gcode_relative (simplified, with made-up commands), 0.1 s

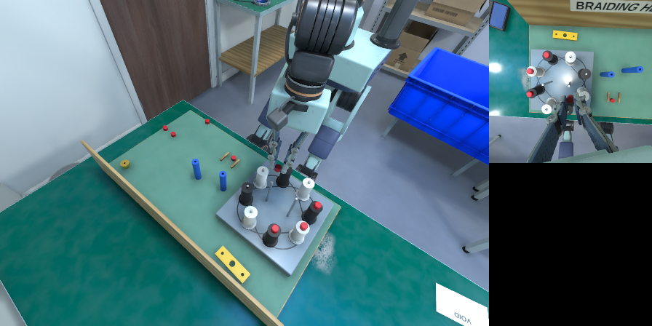R 458 122 186, 10 3 -99, 32 -95 0, 15. Base. Camera 760 233 589, -49 -34 -80, -63 77 6

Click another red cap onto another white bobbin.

G91 G1 X-13.0 Y16.9 Z0.7 A-0.3 B-0.1 C2.6 S0.0
